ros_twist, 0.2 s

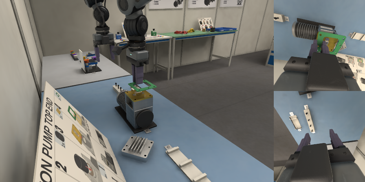R 301 -305 222, 0 0 -100, 93 -37 0, 68. L 365 -29 184, 0 0 -100, 37 93 0, 17. Base. Camera 854 408 434, -67 -61 -42, -66 75 -3

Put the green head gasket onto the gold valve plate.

right_twist: {linear: {x: 0.000, y: 0.000, z: 0.000}, angular: {x: 0.00, y: 0.00, z: 0.00}}
right_gripper: {position: 0.068}
left_twist: {linear: {x: 0.001, y: -0.020, z: -0.012}, angular: {x: 0.00, y: 0.00, z: 0.00}}
left_gripper: {position: 0.000}
cmd_vel: {linear: {x: 0.000, y: 0.000}, angular: {z: 0.00}}
